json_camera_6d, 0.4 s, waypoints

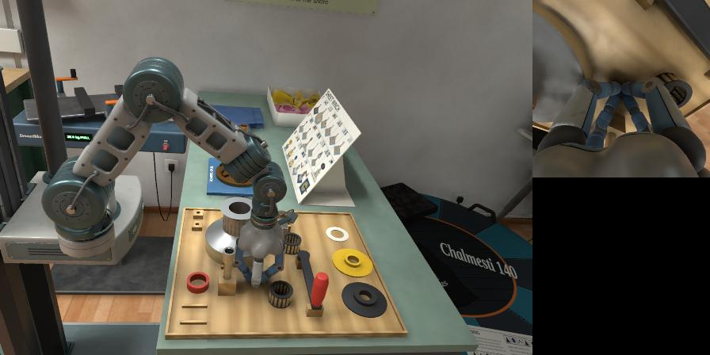R -23 235 956, -11 86 50, -7 49 -87, 13, tips 0 -14 158, 14 0 157, 0 18 158, -16 0 159. Base. Camera 1550, 10 -86 -50
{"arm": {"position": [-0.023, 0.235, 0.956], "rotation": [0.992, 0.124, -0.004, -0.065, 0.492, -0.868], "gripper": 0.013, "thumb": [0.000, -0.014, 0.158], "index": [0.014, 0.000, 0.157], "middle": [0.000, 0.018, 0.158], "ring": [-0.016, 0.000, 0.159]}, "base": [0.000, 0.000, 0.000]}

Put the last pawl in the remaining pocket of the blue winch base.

{"arm": {"position": [-0.008, 0.235, 0.961], "rotation": [0.968, 0.204, -0.144, -0.226, 0.466, -0.856], "gripper": 0.000, "thumb": [0.000, -0.011, 0.157], "index": [0.012, 0.000, 0.157], "middle": [0.000, 0.014, 0.156], "ring": [-0.010, 0.000, 0.157]}, "base": [0.000, 0.000, 0.000]}
